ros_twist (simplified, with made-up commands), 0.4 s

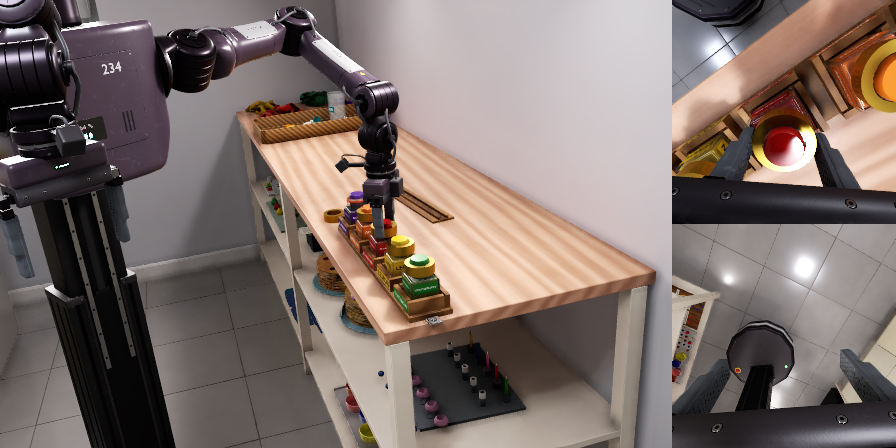R 465 -217 359, 0 0 -100, 0 -100 0, 110. L 303 510 96, 0 0 -100, -36 93 0, 58. Base. Camera 1210 -482 639, -68 63 -36, 71 70 -10

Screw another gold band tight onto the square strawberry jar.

right_twist: {linear: {x: -0.001, y: -0.001, z: 0.000}, angular: {x: 0.00, y: 0.00, z: 0.00}}
right_gripper: {position: 0.110}
left_twist: {linear: {x: -0.001, y: 0.000, z: 0.001}, angular: {x: 0.02, y: 0.00, z: -2.06}}
left_gripper: {position: 0.047}
cmd_vel: {linear: {x: 0.000, y: 0.000}, angular: {z: 0.000}}
